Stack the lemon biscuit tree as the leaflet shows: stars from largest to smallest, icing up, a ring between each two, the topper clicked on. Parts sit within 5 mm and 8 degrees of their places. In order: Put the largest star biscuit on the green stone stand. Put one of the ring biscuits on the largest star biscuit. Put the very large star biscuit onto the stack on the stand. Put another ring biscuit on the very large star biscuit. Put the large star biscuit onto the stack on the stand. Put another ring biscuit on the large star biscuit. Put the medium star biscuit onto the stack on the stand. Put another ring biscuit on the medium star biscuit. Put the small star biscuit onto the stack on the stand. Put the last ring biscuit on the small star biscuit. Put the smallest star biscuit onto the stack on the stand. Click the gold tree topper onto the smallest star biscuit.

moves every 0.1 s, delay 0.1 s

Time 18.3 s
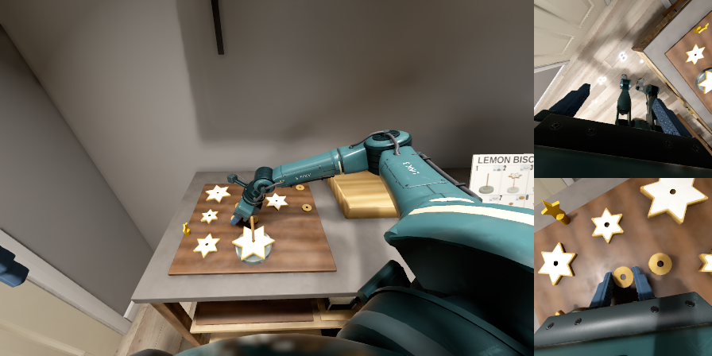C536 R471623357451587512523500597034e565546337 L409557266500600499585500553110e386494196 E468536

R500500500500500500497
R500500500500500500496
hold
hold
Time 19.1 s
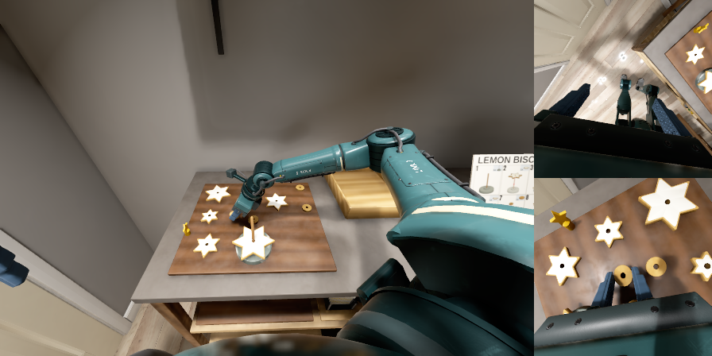C536 R470617358451587512523500597031e566545337 L409557266500600499585500553110e386494196 E468536

R509442488500500500497
R518446473499500500496
R526455460500500499509
R530464453500500499497
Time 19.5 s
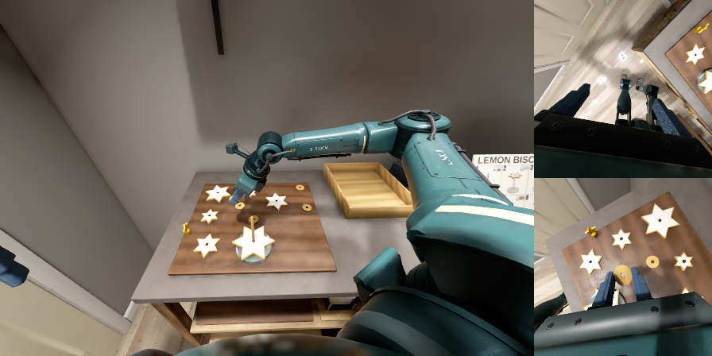C536 R475593350451586512524500597029e574535334 L409557266500600499585500553110e385494196 E468536

R530475453e533492481
R526485459
R517499473499499499496
R507510487499500499509
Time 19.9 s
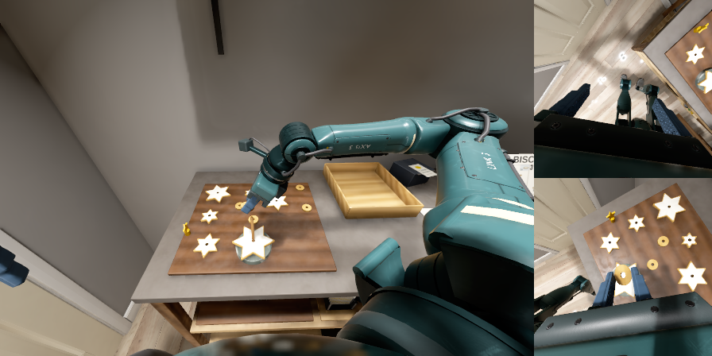C536 R487583332451586512524499597028e588532327 L409557266500600499585500553110e385494197 E468536

R502510496499500500500
R500504499500500500497
R500501500500500500509
hold
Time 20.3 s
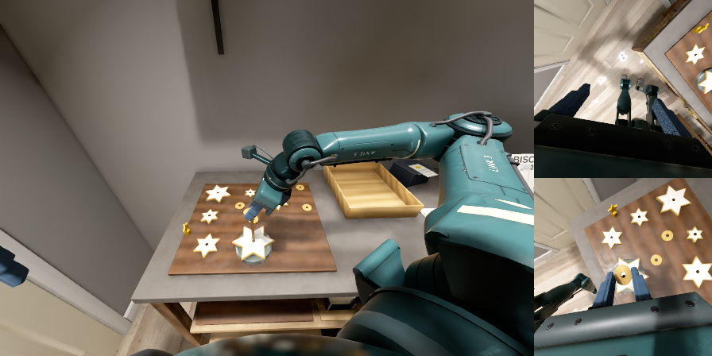C536 R488586330451587512524500597028e589534325 L409557266500600499584500553110e385494196 E468536

hold
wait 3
R502500499
R503501498
R502503499
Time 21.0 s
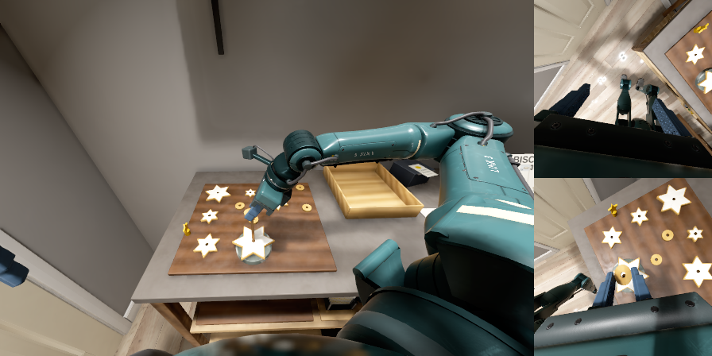C536 R488586330451587512524500597028e590534325 L409557266500600499585500553110e386494196 E468536

R501505499
R500507500
R500509500
R500514500
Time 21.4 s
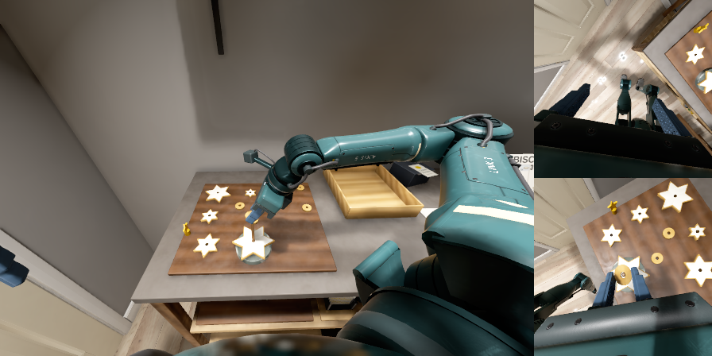C536 R489588329451587512524500597028e590535325 L409557266500600499585500553110e386494196 E468536

R500520500
R499528501
R500534501
R500536500
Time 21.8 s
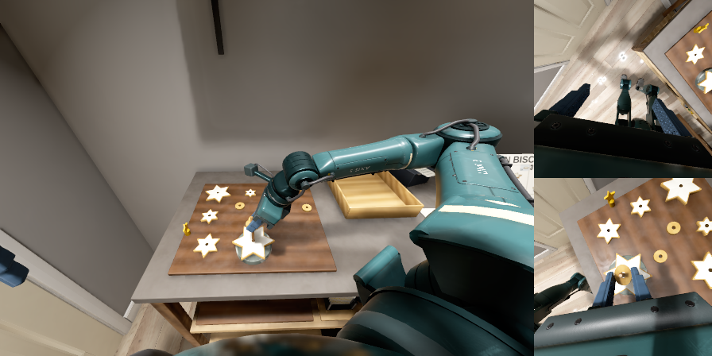C536 R489600329452587511523500597028e589539326 L409557266500600499585500553110e386494197 E468536

R500534500
R500527500e494506504
R500520500
R500512500
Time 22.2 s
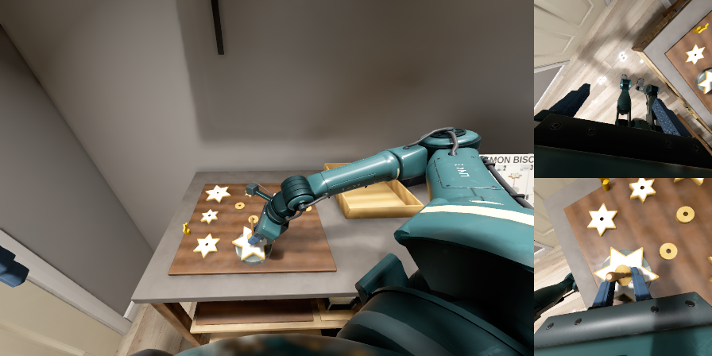C536 R489612329452587511523500597028e587542328 L409557266500600499585500553110e386494196 E468536

R500507500
R500503500
R500501500500500500518
hold
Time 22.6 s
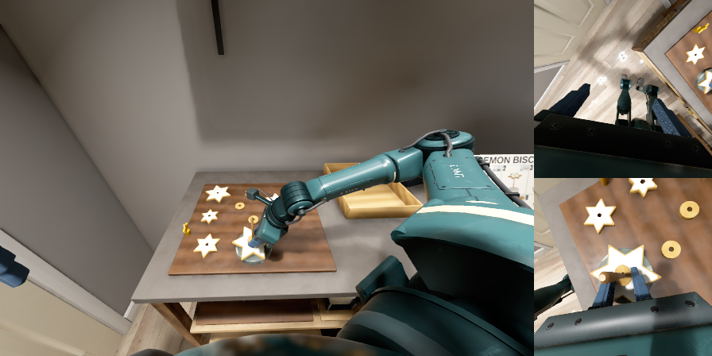C536 R489615329452587512523500597029e586543328 L409558266500600499585500553110e385494197 E468536

hold
hold
hold
hold
R500491500
